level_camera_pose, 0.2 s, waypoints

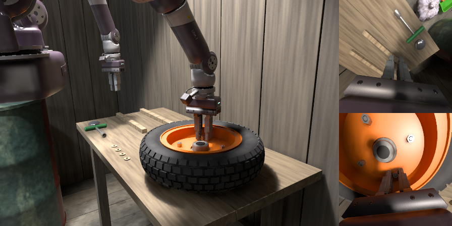R 94 286 763, -1 100 -1, -88 0 48, 20. L -253 193 1166, 0 100 0, -90 0 43, 13. Base. Camera 380, -1 27 96, 100 4 0
R524572441499600499412500548020 L437548541500600500410500543013 B500500500

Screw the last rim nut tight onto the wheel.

R523572441500600499410499457020
